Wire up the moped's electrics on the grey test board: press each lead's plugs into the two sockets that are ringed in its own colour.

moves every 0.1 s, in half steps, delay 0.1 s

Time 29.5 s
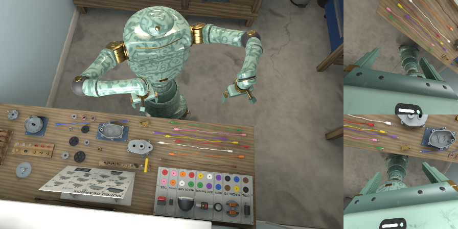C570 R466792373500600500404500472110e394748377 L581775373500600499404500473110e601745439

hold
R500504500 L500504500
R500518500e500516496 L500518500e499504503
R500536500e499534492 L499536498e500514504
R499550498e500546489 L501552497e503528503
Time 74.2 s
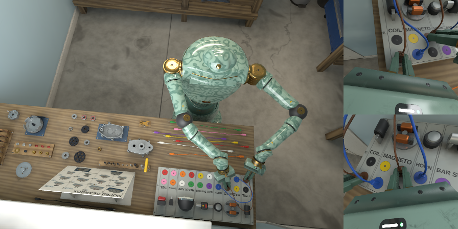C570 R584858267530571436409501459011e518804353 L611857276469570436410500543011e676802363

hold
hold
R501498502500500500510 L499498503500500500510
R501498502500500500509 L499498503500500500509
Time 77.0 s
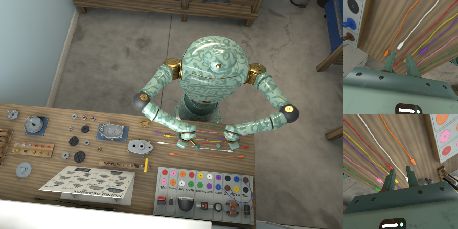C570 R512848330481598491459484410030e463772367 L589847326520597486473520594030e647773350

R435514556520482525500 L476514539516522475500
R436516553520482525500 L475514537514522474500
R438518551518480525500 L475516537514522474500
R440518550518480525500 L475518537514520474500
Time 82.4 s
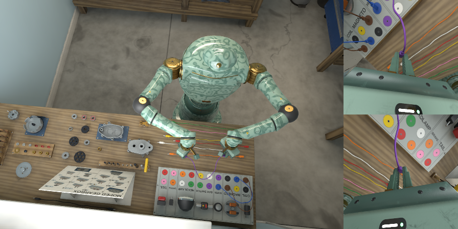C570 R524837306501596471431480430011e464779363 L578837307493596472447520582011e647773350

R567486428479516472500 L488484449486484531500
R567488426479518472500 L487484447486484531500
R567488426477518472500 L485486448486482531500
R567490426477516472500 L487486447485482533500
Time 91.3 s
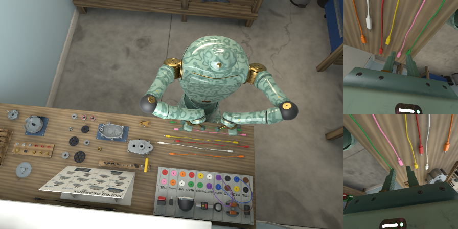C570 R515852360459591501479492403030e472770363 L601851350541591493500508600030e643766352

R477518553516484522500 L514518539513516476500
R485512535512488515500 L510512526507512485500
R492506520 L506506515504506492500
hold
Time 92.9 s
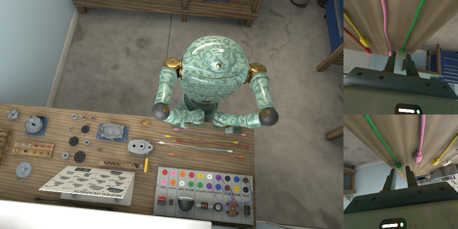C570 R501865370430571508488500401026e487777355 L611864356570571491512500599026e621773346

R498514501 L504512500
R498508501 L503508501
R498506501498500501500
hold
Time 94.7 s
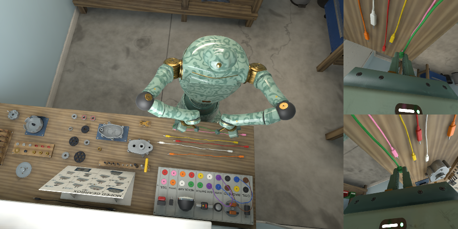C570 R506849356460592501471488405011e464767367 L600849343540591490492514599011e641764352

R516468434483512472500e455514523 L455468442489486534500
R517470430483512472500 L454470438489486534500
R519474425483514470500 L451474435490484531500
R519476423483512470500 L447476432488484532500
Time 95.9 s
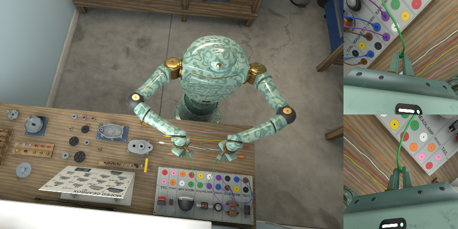C570 R519835306518594471437488423011e454782369 L567834299479593471450515585011e643777348

R523488413481512471500 L442488423486484533500
R524488414480512469500 L442488423486484533500
R524492414482514468500 L438490425489484534500
R524496414483514470500 L439494427489486534500
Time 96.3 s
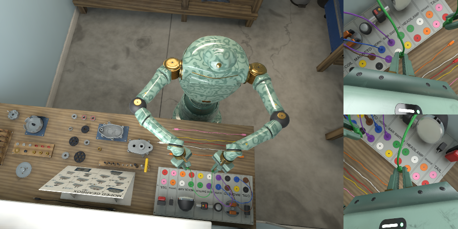C570 R524833288534584457428493431011e457789366 L555832283461584461438508578011e637785345

R528506415481512473500 L440506428488486532500
R531522422482510475500 L440522435487486528500
R528548449489508483500e526542484 L453548460491490521500e459544494
R520568480495504491500e518538491 L471570485e475540496
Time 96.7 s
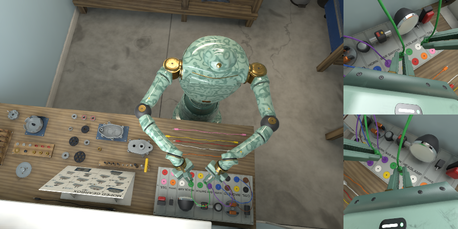C570 R529837272544572447423500437011e463798361 L544836270450572452430500572011e627794343

R514570497e509536497 L487572500
R508562504e506532498 L493562505
R503540503 L497540503
R501520504 L500518504
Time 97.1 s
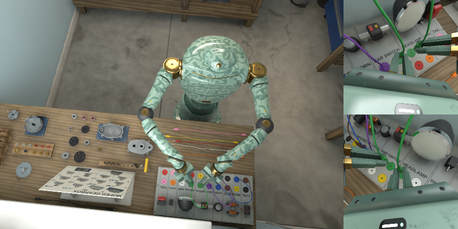C570 R530850272544571446422500437011e465804361 L542849269450571451430500571011e625800343

L501504504
R501500502
hold
L499500503
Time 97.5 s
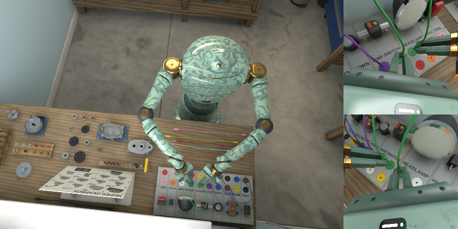C570 R531851272544571446422500437011e465804361 L543849269450571451430500572011e625801343

hold
hold
hold
R501506502 L501508502
R501514502 L501516502
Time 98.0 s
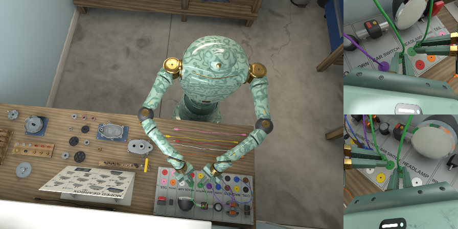C570 R531851272544571446422500437011e465805361 L542849270450571451430500572011e625801343

R501516502 L501518502
R500514500 L500514500
R501512502 L499510503
R501510502 L499508503
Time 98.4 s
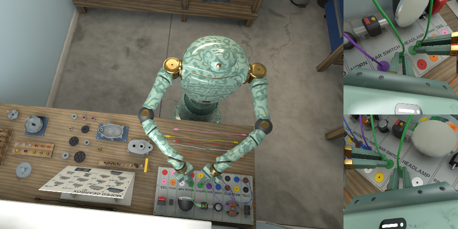C570 R531854272544571446422500437011e465806361 L542853270450571451430500572011e625803343

R501506502 L501508502
R500506500 L501508502
hold
hold
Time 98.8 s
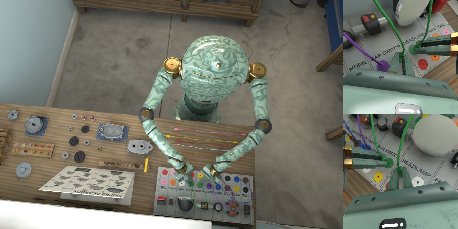C570 R531855272544571445422500437011e465807361 L542854270449570450430500571011e625803343

L498520501
L498532501
L497534499
R502506499 L497536499
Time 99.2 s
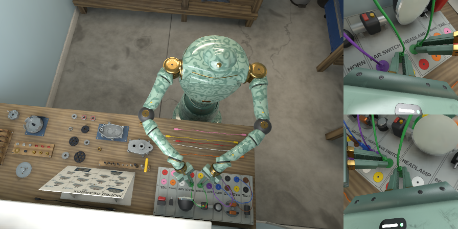C570 R531855272544571445422500437011e465807361 L543856270449570450430500571011e625805343

R502518499 L496532500
R503530497
R505536496 L496524500
R505534496 L496518500
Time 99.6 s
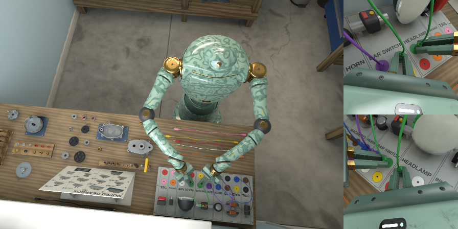C570 R531857272544570444422500437011e466809361 L543857270449569449430500571011e624806343

R505530496504498500500 L498510501
L498504501
R503522497 L497502503
R501516497 L497498503
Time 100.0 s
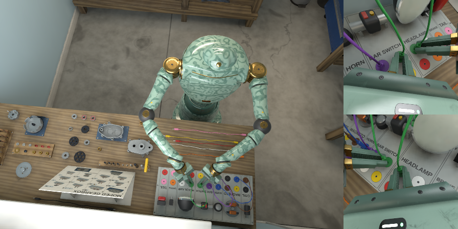C570 R531858272545570445422501437011e466809361 L542857270449570450430500571011e625806343

R502510499
R502502499 L499498503
R502500499
R503498501
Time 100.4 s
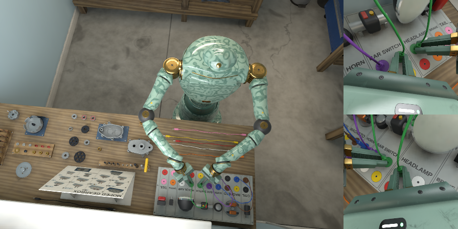C570 R531858272545571446423501437011e466809361 L542857270450571450430500571011e625805343

hold
hold
R503498501500500500510 L499498503500500500510
R501498502500500500509 L499498503500500500509
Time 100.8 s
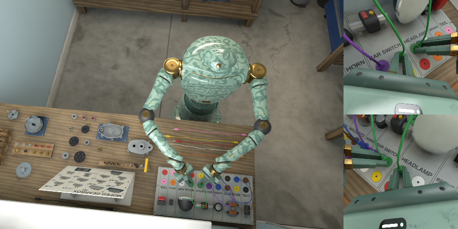C570 R531858272545572446422501437011e466809361 L542857270450571451430500571011e625805343

hold
R498498501
R498494505 L506496504
R481470528501498504500 L526470525501502497500
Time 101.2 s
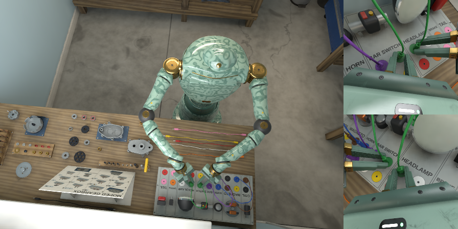C570 R531857272545572446422501437020e466808361 L542856270450571451430500571020e625805343

R460446553503496508500e443456530 L547446547504506492500e567446503
R452446567508492516500e445446531 L556446558506510483500
R455464570515486524500 L551464558509516473500
R461482563517484528500 L545482552512520468500
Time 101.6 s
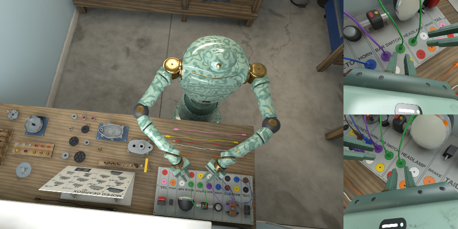C570 R523848282541577450425497434020e455799367 L551847279453576455434504575020e637794344

R464490558517484530510 L541490547513520465510
R468494557518484532500 L539494548513518465500
R469494556518484532500 L536494546511518466500
R471496553517484530500 L536496544511520466500
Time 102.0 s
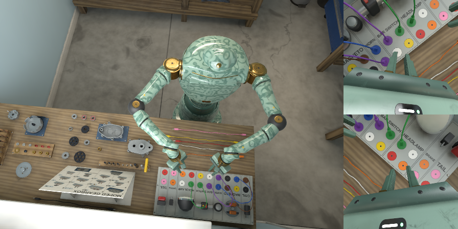C570 R516847293529588462434490426030e453794368 L558846288466587466445511583020e638789345

R469498554519484529500 L535498543513520465500
R469498554520484531500 L535498543513520465500
R471500553518482532500 L534498541511520466500
R472500551517482530500 L532500541511518466500
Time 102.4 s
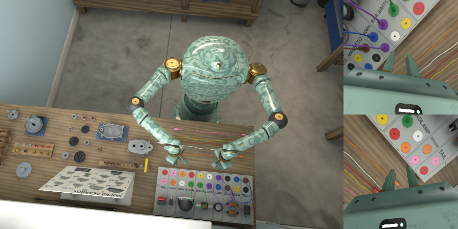C570 R509846305511597477447486416030e453787369 L567845297486596478462516591030e636782345

R472502551517484530500 L532500541511518466500
R472504551518484532500 L532504541511520466500
R474504550518484532500 L532506540511520466500
R474508550518484532500 L532508540511518466500
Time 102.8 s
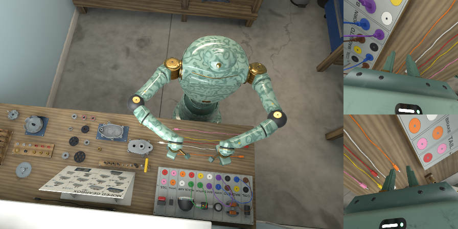C570 R504847314494599487459486410030e454783369 L572846305504599484476516596030e634779345

R473512548517484530500 L531510538511518466500
R474514546517484530500 L529514538511518466500
R476516545518484532500e522478490 L528516536512518468500
R477520542516484532500 L528518535512518468500
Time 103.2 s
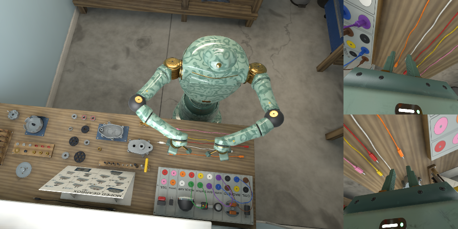C570 R498850324471596498474490404030e458779367 L579849313529595491495511599030e627776345

R477522542515484531500 L527520533512518468500
R478520540517486528500 L524520532512518468500
R480518537515486524500 L522520530509516471500
R487512524511490517500 L516514520506512481500
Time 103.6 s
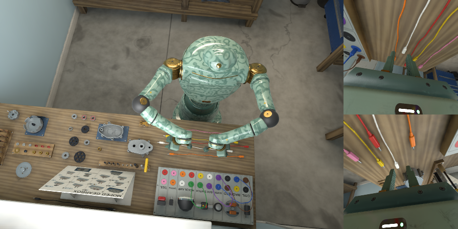C570 R493854333451587504487497401030e463778364 L585853320549587493509503600030e620777345

R494506513503496509500 L508506510503506490500
R500502504501500504500
hold
L501500502
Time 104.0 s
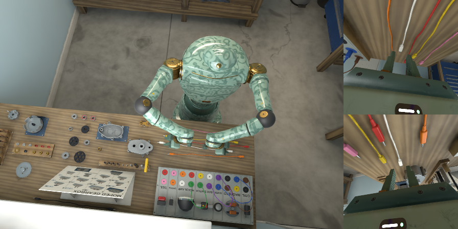C570 R492856335446584505490500401030e464778364 L586855322554584493513500599030e619777345

hold
R498502501501500502496 L503502501501500497496
R484516504501502515500 L517516500498500484500
R470532505502504529500 L533532496496500472500
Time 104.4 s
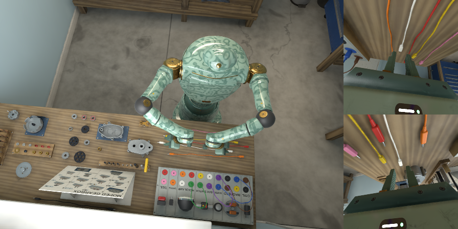C570 R491857335443582506489500401026e466778363 L588856322558581493513500599026e617778345

R469534503502502529500 L535536496496500472500
R479530501503502520500 L525530497497500480500
R486522503502502512500 L515522499498502488500
R492518503 L509520501
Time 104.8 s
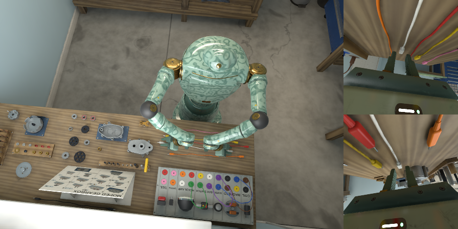C570 R486864336430571509487500401026e472782359 L593863321570571491513500599026e611783345

R494516502e493520498 L507520502499500498500e509524497
R496516501e489524500 L504518500e511526496
R497512503e492518501
hold
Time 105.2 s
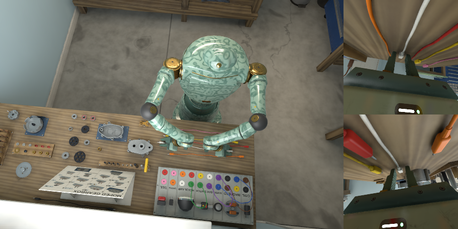C570 R485866336430571509487500401026e471785358 L594866321570570491513500599026e612786344

hold
hold
R500504500500500500474 L501504502501500502474
hold
hold
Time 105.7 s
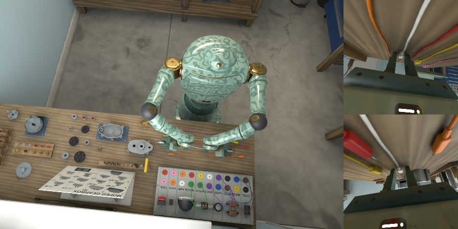C570 R485866336430571509488500401020e471786358 L594866321570570490513501599011e612786344

hold
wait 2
R505482492490508489500 L493484498496492512500
R511462483482514479500 L486462492489484523500
R515446477478518476500 L484446487485480529500
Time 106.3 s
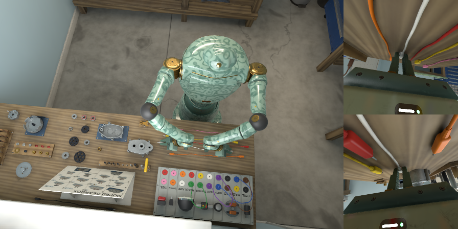C570 R486864334433574508484496401011e468783360 L593864320567574491510504599011e616783344

R516446479478518476500 L483448489485480529500
R517450477478518476500 L484452485485482529500
R518454472478518476500 L483454483485480529500
R519458470478518476500 L480458482485480529500
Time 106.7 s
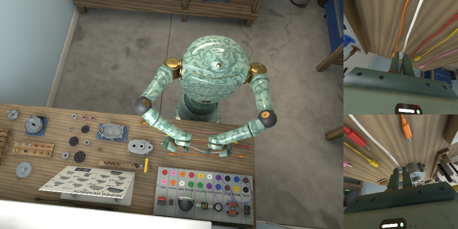C570 R489854330448586504470486406011e462777365 L590853317551585490494515599011e624775346

R520462467478518476500 L478462480485480529500
R519466465478518476500 L477466479484482527500
R520470461478518476500 L477470477484482527500
R521472458478518476500 L476474475485482529500
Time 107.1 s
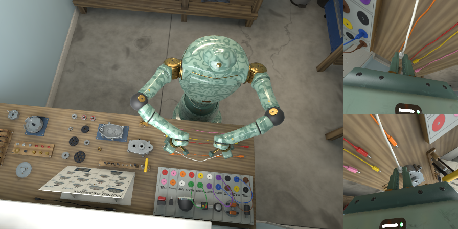C570 R493846322464593496455478414011e458775369 L585846313535593486477523595011e630772347

R522476456478518476500 L475476473485480529500
R522478456477518477500 L475478473485480529500
R524480455477518477500 L473478472485482529500
R523480453478518476500 L472480470483482530500
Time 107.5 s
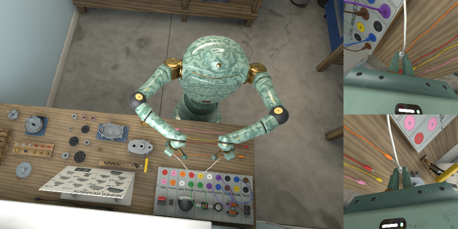C570 R498841313479597485439475425011e456776370 L580841307517596480459526587011e635772348

R523482451478518476500 L472482470482482528500
R523484451477516477500 L472482470484482527500
R524484451477516477500 L472482470485480529500
R524484451478518474500 L472484470485480529500
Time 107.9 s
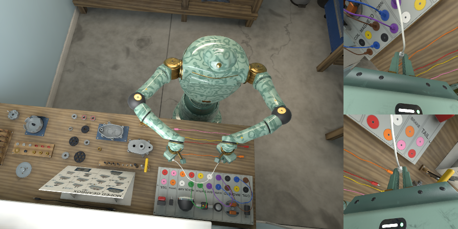C570 R503838303493596471426476437011e455778369 L574837300501595470442525578011e638773348

R526484450478518474500 L473484472483482530500
R524484451477518477500 L472484470483482530500
R524486451477518477500 L472484470485482529500
R526488450477518477500 L472486470485482529500
